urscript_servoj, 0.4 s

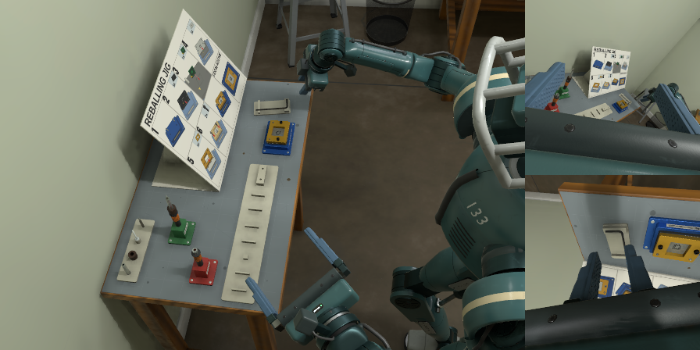R joints 17 52 0 100 39 -93 -8, 480 -495 125, 37 -22 -90, -17 94 -30, 30. L joints 34 29 16 134 -101 80 16, 425 190 446, 66 -75 -7, -70 -65 30, 110. Torso joints 406. Base. Camera 325 569 1240, 16 -55 -82, -98 -16 -9
servoj([0.2903, 0.9158, 0.0055, 1.7521, 0.6855, -1.6151, -0.1409]) # right
rq_move(185) # right
servoj([0.6017, 0.5118, 0.2755, 2.3332, -1.7554, 1.3945, 0.2817]) # left
rq_move(0) # left
set_torso([0.406])
set_base([0.000, 0.000, 0.0000])

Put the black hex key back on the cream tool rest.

servoj([0.2550, 0.9302, 0.0605, 1.7754, 0.7331, -1.6206, -0.1470]) # right
servoj([0.6018, 0.5122, 0.2751, 2.3337, -1.7564, 1.3947, 0.2828]) # left
set_base([0.000, 0.000, 0.0001])
